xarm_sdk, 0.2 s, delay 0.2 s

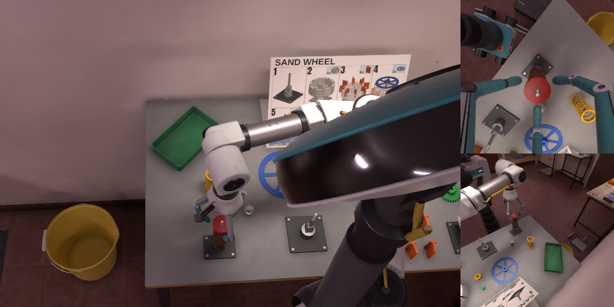R 373 -21 178, 0 0 -100, 99 -16 0, 61, tips 0 -37 199, 32 19 199, -32 19 199. Base. Camera -70 229 1415, 44 -25 -87, -40 -91 6
arm.set_servo_cartesian([372.6, -21.5, 178.3, 179.9, -0.1, 81.0])
arm.set_gripper_position(298)
arm.move_thumb(0.0, -37.1, 199.0)
arm.move_index(31.8, 18.7, 199.3)
arm.move_middle(-32.2, 18.7, 199.4)
base.move(0.0, 0.0, 0.0)

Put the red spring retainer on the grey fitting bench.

arm.set_servo_cartesian([372.6, -21.5, 178.5, 179.9, 0.0, 81.0])
arm.set_gripper_position(241)
arm.move_thumb(0.0, -31.2, 199.1)
arm.move_index(26.1, 14.9, 199.3)
arm.move_middle(-26.4, 15.0, 199.5)
base.move(0.0, -0.1, 0.0)
